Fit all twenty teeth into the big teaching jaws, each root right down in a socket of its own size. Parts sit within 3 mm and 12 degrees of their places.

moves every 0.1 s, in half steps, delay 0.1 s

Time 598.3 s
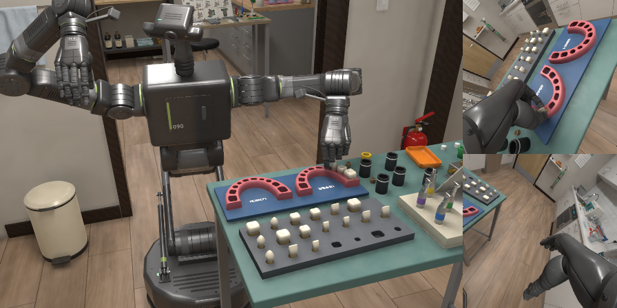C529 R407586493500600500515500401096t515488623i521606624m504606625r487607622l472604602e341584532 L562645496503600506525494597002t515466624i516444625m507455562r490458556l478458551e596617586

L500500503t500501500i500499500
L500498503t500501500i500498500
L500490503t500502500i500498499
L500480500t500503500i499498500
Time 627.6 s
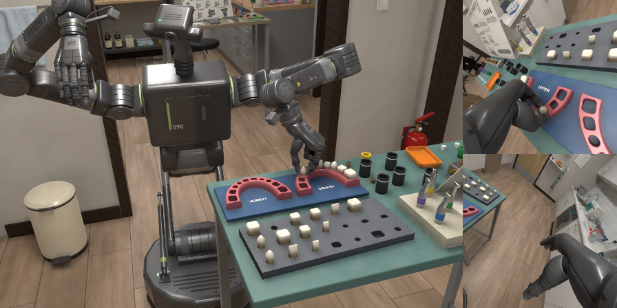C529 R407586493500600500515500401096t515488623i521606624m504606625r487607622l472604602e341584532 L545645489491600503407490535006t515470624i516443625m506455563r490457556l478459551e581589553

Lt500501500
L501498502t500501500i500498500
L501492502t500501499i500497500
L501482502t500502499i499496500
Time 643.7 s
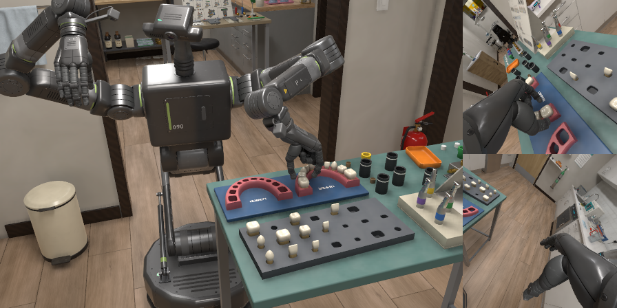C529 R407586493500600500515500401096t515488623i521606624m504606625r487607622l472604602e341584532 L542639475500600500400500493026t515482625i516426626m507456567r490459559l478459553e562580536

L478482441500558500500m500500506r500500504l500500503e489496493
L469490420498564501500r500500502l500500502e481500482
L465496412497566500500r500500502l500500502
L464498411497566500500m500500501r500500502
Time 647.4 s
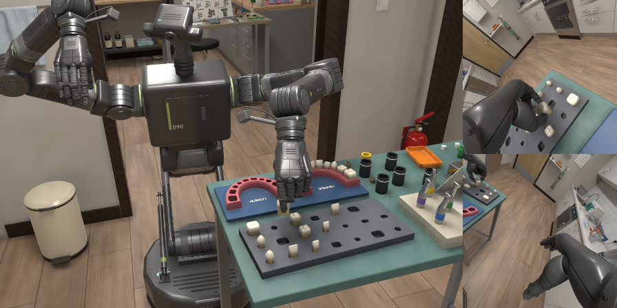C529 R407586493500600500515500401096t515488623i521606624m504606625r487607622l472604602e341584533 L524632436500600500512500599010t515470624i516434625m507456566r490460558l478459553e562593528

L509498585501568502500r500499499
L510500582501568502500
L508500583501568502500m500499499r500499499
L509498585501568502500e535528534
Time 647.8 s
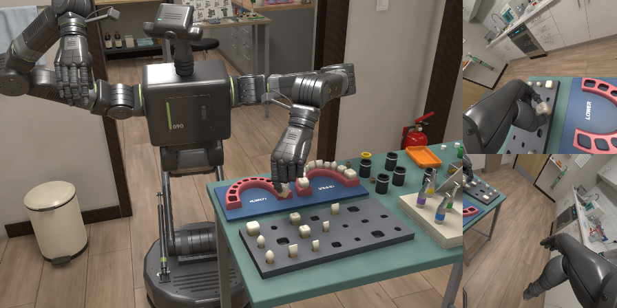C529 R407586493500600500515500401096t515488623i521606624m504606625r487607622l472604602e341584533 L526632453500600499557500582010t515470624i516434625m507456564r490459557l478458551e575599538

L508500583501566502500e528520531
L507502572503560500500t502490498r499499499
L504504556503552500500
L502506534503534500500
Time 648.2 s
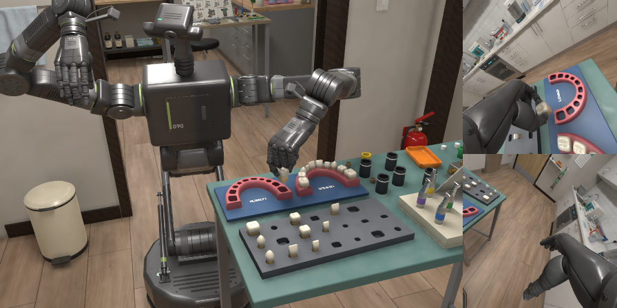C529 R407586493500600500515500401096t515488623i521606624m504606625r487607622l472604602e341584533 L528632468500600499587500549010t515470624i516435625m507455563r490458556l478458551e581603545

L502504519503518500500
hold
L499498506500502500500
hold
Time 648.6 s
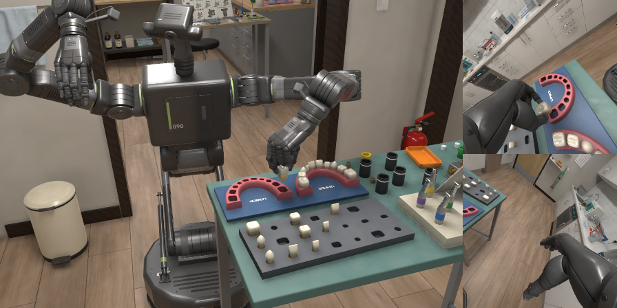C529 R407586493500600500515500401096t515488623i521606624m504606625r487607622l472604602e341584533 L528633472500600500593500538010t516470624i516435625m507455563r490458556l478458551e582605545

hold
L504518502498500504500
L506538501497500505500
L505544503495500504500
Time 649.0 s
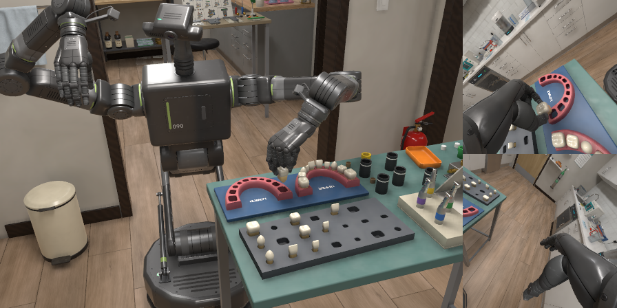C529 R407586493500600500515500401096t515488623i521606624m504606625r487607622l472604602e341584533 L528635472498600499593502537010t516470624i516435625m507455563r490458556l478458551e583606546

L501534502
L500526503
L500520503
L500516503
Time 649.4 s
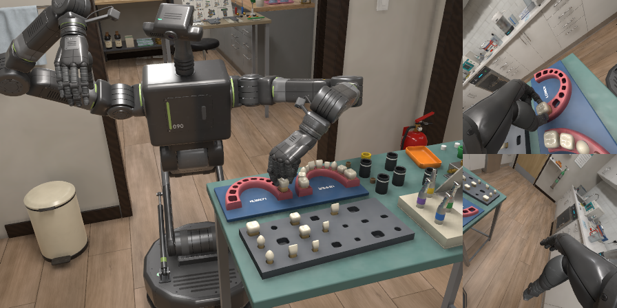C529 R407586493500600500515500401096t515488623i521606624m504606625r487607622l472604602e341584533 L529643472497600497593504537010t516470624i516435625m507455563r490458556l478458551e584611548

L498512501
L500506503
hold
hold
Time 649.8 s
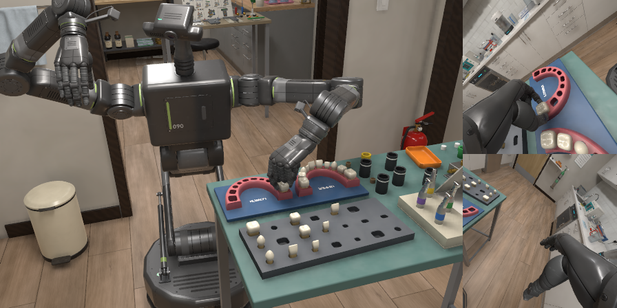C529 R407586493500600500515500401096t515488623i521606624m504606625r487607622l472604602e341584533 L529645472497600497593504537010t516470624i516435625m507455563r490458556l478458551e585612548

hold
L500500500500498500500t500495499i500505499
L500500500500496500500t501500500i500501500e500494500
L500498503t500501500i500499500e500494500
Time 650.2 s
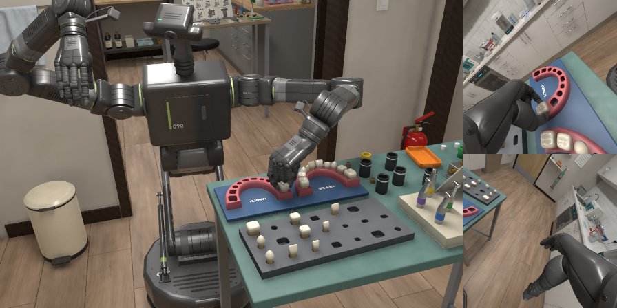C529 R407586493500600500515500401096t515488623i521606624m504606625r487607622l472604602e341584533 L529645472497600497592504538011t516470624i516434625m507455563r490458556l478458551e585612548

L500496503t500501500i500498500e499494498
L500490503t500502500i500498500
L498480501t500503500i500497500
L500468500500496500500t500508500i500494500m500501504r500500503l500501502
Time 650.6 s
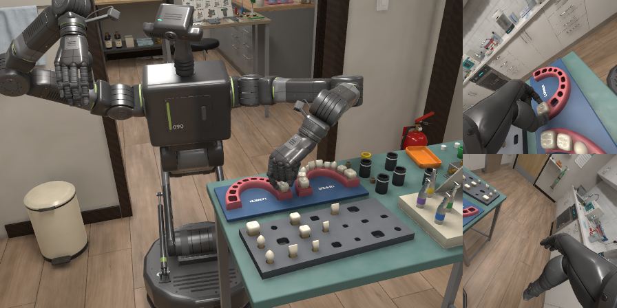C529 R407586493500600500515500401096t515488623i521606624m504606625r487607622l472604602e341584532 L529644472497600497592504539014t516472625i516432625m507455563r490458556l478458551e585611548

L500460497500488500500i500495501m500502507r500501504l501503503
L501462489500470500500i500498501m500502508r501503504l501502505
L502470480502450499500m499500506r500501505l500501503
L504480466502438499500i499500500m499499504l500500502
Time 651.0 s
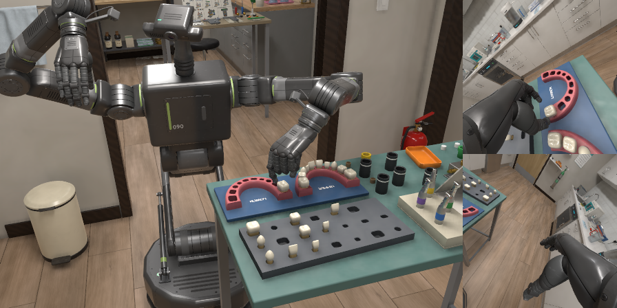C529 R407586493500600500515500401096t515488623i521606624m504606625r487607622l472604602e341584532 L529637470498600497585503552022t516479625i516427626m507457571r490460560l479461555e585608549

L504488453502434499500r500500504l500500502e489470493
L503496446502432499500m500500502r500500502e485464484
L504496445500430500500t499500500r500500502l501500502
L506498447500430500500r500500502l501500502
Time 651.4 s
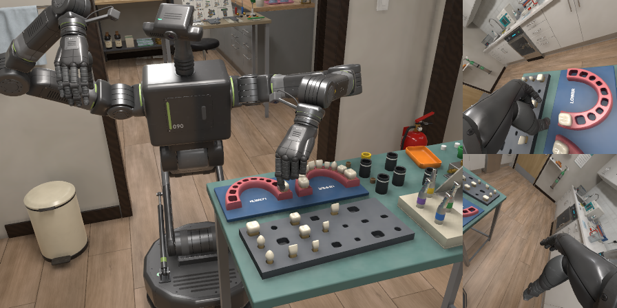C529 R407586493500600500515500401096t515488623i521606624m504606625r487607622l472604602e341584533 L530635460500600499551501586023t516480625i515426626m506457574r490460564l478461558e582602547

L506496447500430500500
L506498447502432499500
L506500447502432499500e451466455
L504512453500438500500
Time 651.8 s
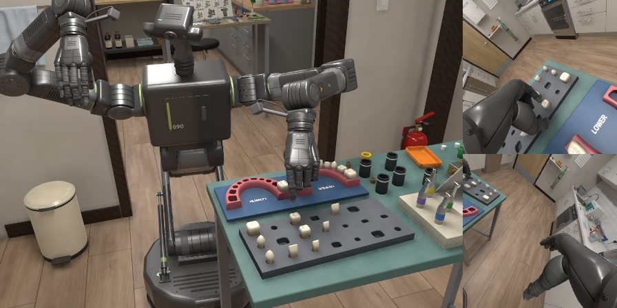C529 R407586493500600500515500401096t515488623i521606624m504606625r487607622l472604602e341584533 L531635448500600500504500600023t515480625i515426626m506457574r490460566l479461559e576597541

L502522465499450498500
L504526479500466500500
L502516490500480500500
L503506497
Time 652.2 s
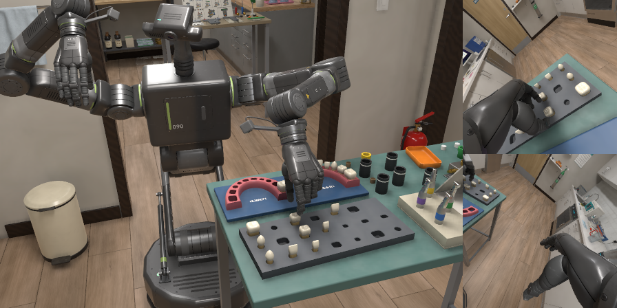C529 R407586493500600500515500401096t515488623i521606624m504606625r487607622l472604602e341584533 L532640441499600500473500596023t515480625i515426626m506457574r490460566l479461559e568594533

hold
hold
hold
L500522503t500496500i500505500
L500542503t500494500i500507500
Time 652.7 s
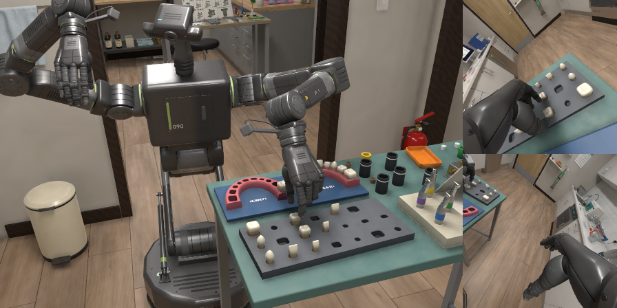C529 R407586493500600500515500401096t515488623i521606624m504606625r487607622l472604602e341584533 L532640441500600500471500596023t515480625i515426626m506457574r490460566l479461559e568594532

L500538503i500507500
L501516502500498500500t500495500i500507500
L501504502t500495500i500507500
Lt500495500i501507500
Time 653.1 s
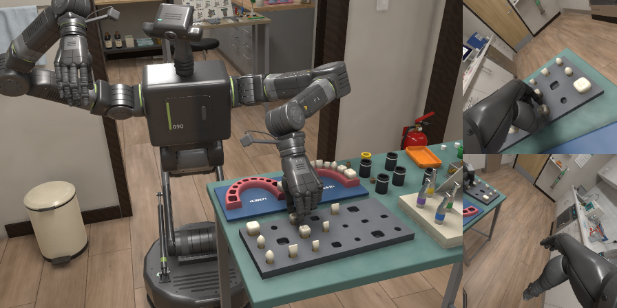C529 R407586493500600500515500401096t515488623i521606624m504606625r487607622l472604602e341584533 L532647441500600500470500596014t515474625i515434626m506457574r490460566l479461559e568597532

L500498503t500495500i501507500
Lt500499499i500504499
Lt501494498i501507497m500500499r500500499l500500499
Lt501490497i502511496m500500497r500500497l500500497
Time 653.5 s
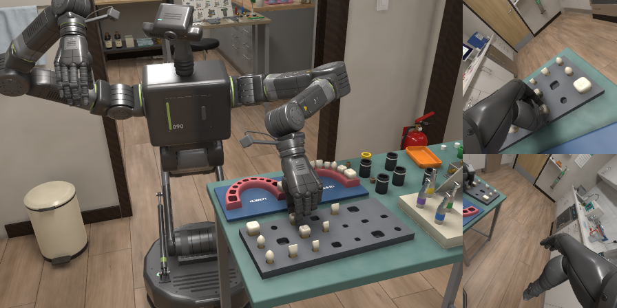C529 R407586493500600500515500401096t515488623i521606624m504606625r487607622l472604602e341584533 L532647441500600500470500595008t515471625i515439627m506457574r490460566l479461559e568597532

Lt501487496i502512496
L501494504m500500497r500500497
L501480504t501488497m500500497r500500497l501499498
L500464503500502500500m500500497l501499498
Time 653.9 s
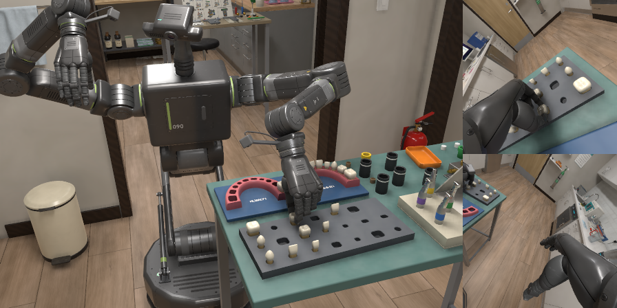C529 R407586493500600500515500401096t515488623i521606624m504606625r487607622l472604602e341584533 L532647441500600500470500595007t515470624i516440626m506456571r490460563l479461557e568597532

L499450506500510500500m500500497r500500497l501499498e499482508
L499442511500522500500m500500497r500500497l500500498e504478515
L497446525500536500500
L493456542500548500500m500500497r500499497l500500498
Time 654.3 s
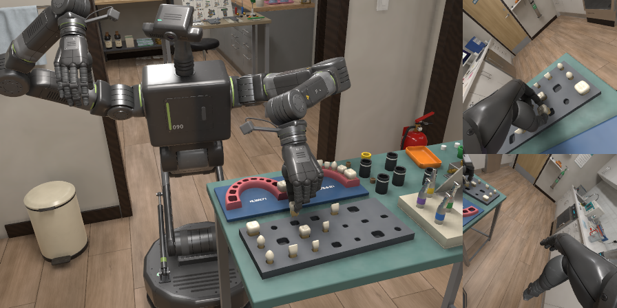C529 R407586493500600500515500401096t515488623i521606624m504606625r487607622l472604602e341584533 L532638442500600500478500597007t515470624i516440626m506456568r490460560l479460554e569593534

L491472562500558500500
L487482573500564500500t502488497m500500497l500499498
L484492579500566500500
L484496582501566502500m500499498r499499499l500499499e539526545
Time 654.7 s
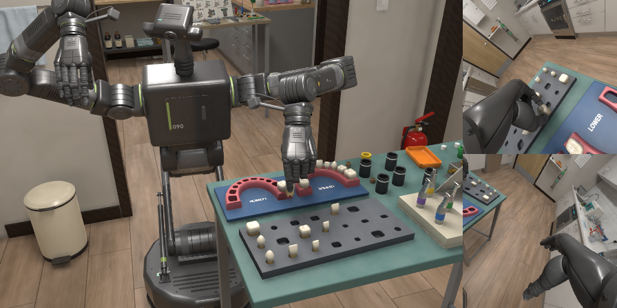C529 R407586493500600500515500401096t515488623i521606624m504606625r487607622l472604602e341584533 L529632453501600500517500599007t515470624i516440626m506456565r490459557l479460552e577595542

L484498582501564502500e532520543
L483498581501564502500
L484502569501558502500r500499499
L488502556501550502500
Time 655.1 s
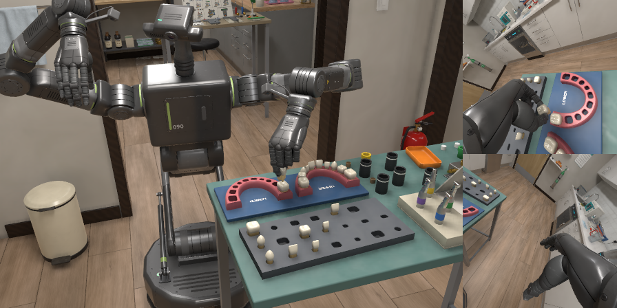C529 R407586493500600500515500401096t515488623i521606624m504606625r487607622l472604602e341584532 L526632470501600499559500581008t515470624i516440626m506455563r490458556l478459551e584600551

L493506536503534500500
L497502518503518500500
L498500507
L498498504500502500500
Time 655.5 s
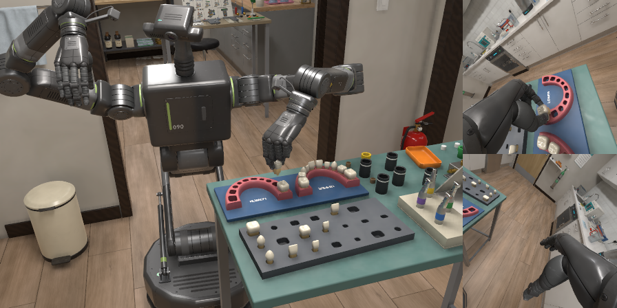C529 R407586493500600500515500401096t515488623i521606624m504606625r487607622l472604602e341584532 L524632478500600500578500563008t515470624i516440626m506455563r490457556l478459551e586604553

hold
hold
L500520503500498500500
L498540501500496500500
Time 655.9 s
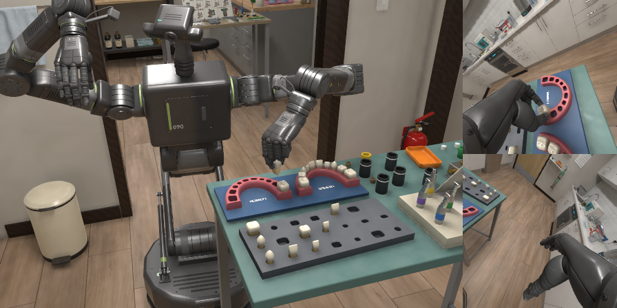C529 R407586493500600500515500401096t515488623i521606624m504606625r487607622l472604602e341584532 L524632478500600500578500562008t515470624i516440626m506455563r490457556l478459551e586604553

L500544500
L501534502
L500526503
L500520503
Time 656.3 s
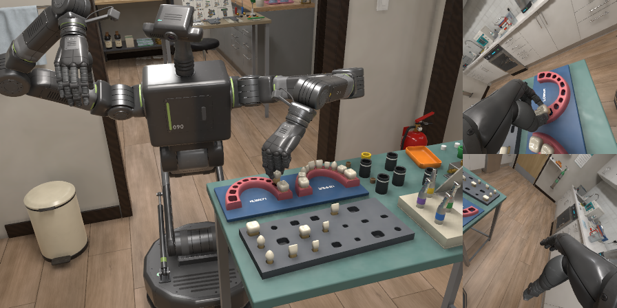C529 R407586493500600500515500401096t515488623i521606624m504606625r487607622l472604602e341584532 L524641478500600500577500563008t515470624i516440626m506455563r490457556l478459551e587607554

L500514503e502498506
L500512503
L498506501
hold
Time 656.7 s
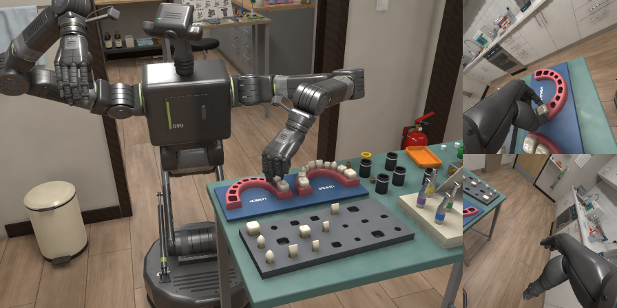C529 R407586493500600500515500401096t515488623i521606624m504606625r487607622l472604602e341583533 L524644478500600500577500563008t515470624i516440626m506455563r490457556l478459551e587607555

hold
hold
L501498502500498500500t501492498i501509497
Lt500497499i500503499
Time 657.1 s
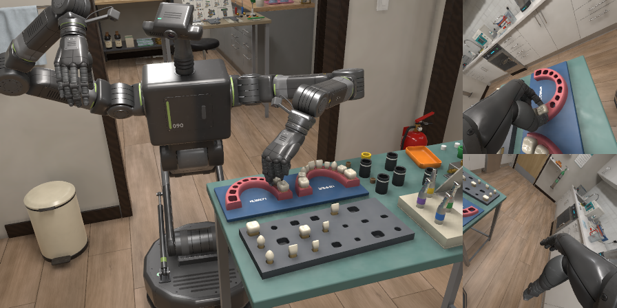C529 R407586493500600500515500401096t515488623i521606624m504606625r487607622l472604602e341583533 L524645478500600500577500563008t515470624i516440626m506455563r490457556l478459551e587608555

L500498503500498500500t500501500i500499500
L500496503t500501500i500499500
L500488503t500502500i500498500
L498480501t500502500i500498500
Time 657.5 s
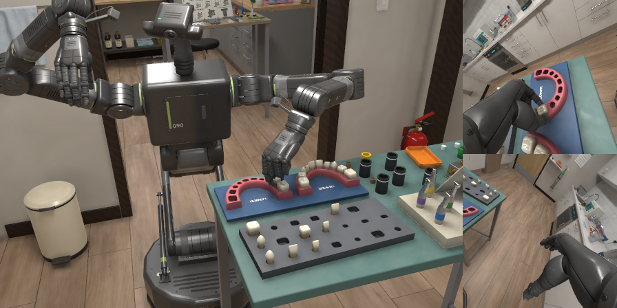C529 R407586493500600500515500401096t515488623i521606624m504606625r487607622l472604602e341583533 L524645478500600500577500564010t515472624i515438626m506455563r490457556l478459551e587607555

L499468498500496500500t500505500i499493500m500500502r500501501l500501501
L499460493500490500500t500507500i500491500r500503503l501502503
L497462474500476500500t500504500m500501507r500502506l501502505
L492470452498462501500m500501504
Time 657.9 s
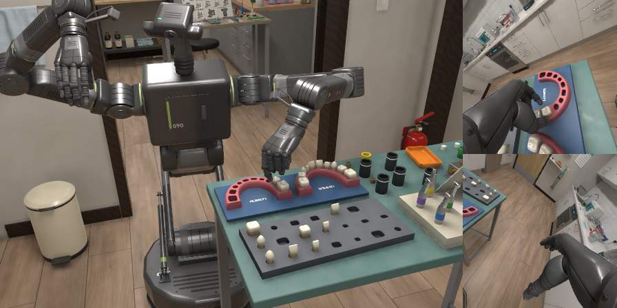C529 R407586493500600500515500401096t515488623i521606624m504606625r487607622l472604602e341583533 L524639477500600501574500567018t515476624i515432626m506455564r490459557l478460552e587605554

L486482419499450498500i500499500m500501508r500500503e464466449
L483490390499446498500r500500502l500500502e445460431
L480496377499446498500r500500502
L482498376500446500500m500500502r500500502l500500502
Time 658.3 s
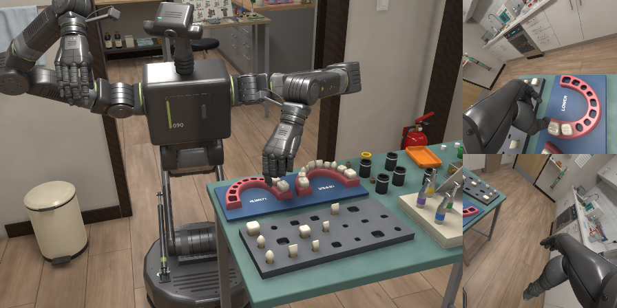C529 R407586493500600500515500401096t515488623i521606624m504606625r487607622l472604602e341583533 L522635461500600500549500587021t515478624i515428626m506457572r490460562l479461556e579599544

L482494379497444500500r500500502
L483498380497444500500r500500502l500500502e401482418
L482498386497448500500r500500502e390488424
L484498387499450498500
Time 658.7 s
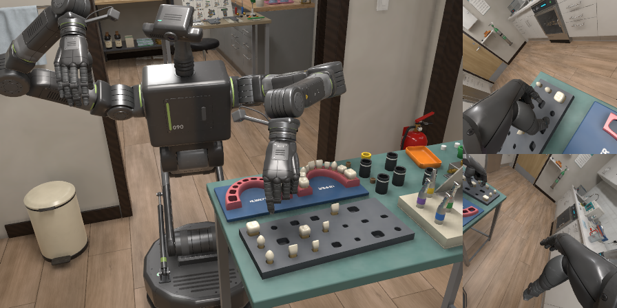C529 R407586493500600500515500401096t515488623i521606624m504606625r487607622l472604602e342584532 L518635435499600501512499599020t515478624i515428626m506457574r490460565l478461558e562595527

L487510400497454497500
L489524416499458498500
L492526442497468500500
L496520470497480500500
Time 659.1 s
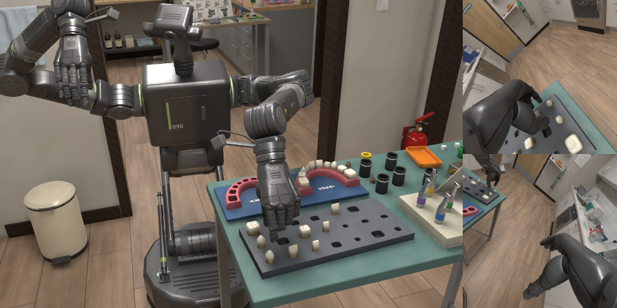C529 R407586493500600500515500401096t515488623i521606624m504606625r487607622l472604602e341584533 L515637414499600501479499598020t515478624i515428626m506457574r490460566l478461559e536597512

L501510489
L504502499499498498500
hold
hold
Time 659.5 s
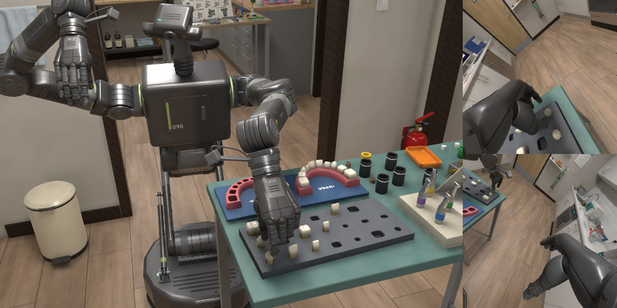C529 R407586493500600500515500401096t515488623i521606624m504606625r487607622l472604602e341584533 L514640410500600500471500596020t515478624i515428626m506457574r490460566l478461559e528601510

L500524503t500499500i500502500
L503544503t500495500i500506500
L505538503
L503516503t500496500i500506500
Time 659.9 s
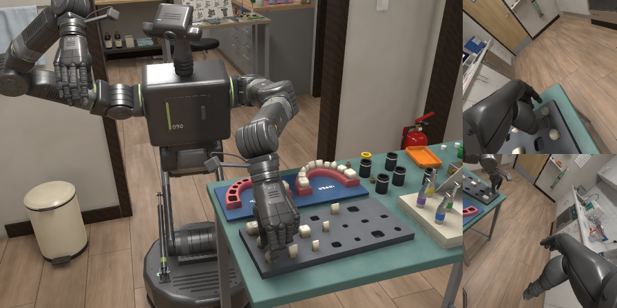C529 R407586493500600500515500401096t515488623i521606624m504606625r487607622l472604602e341584533 L514645410500600500471500596018t515477624i515430626m506457574r490460566l478461559e529603509

L501504504t500496500i500506500
Lt500496500i500506500
Lt500496500i500507500
Lt500496500i501507500
